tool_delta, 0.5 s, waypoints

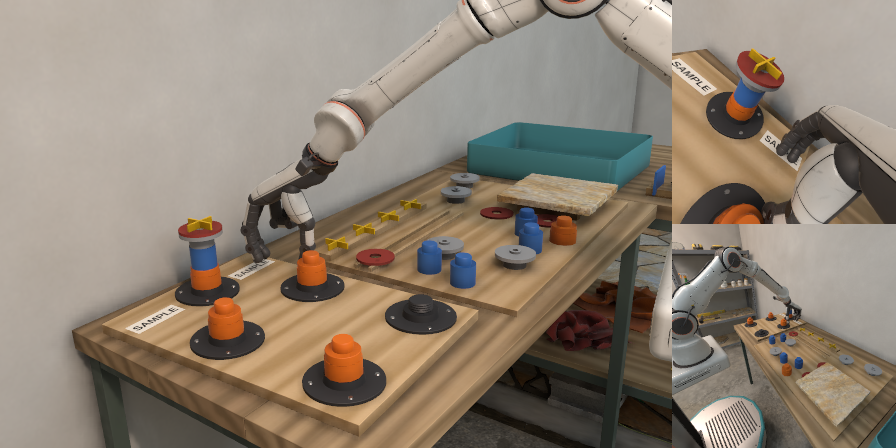R -121 475 1165, 0 100 -1, -87 0 49, 72, tips 19 20 176, 34 113 178, 9 113 178, -14 57 94, -30 55 85. Base. Camera 1355, -1 34 94, 100 4 0

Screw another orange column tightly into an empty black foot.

R502429499500500500499t502500500i500500500m500500500r500500499l500500500 B500500500
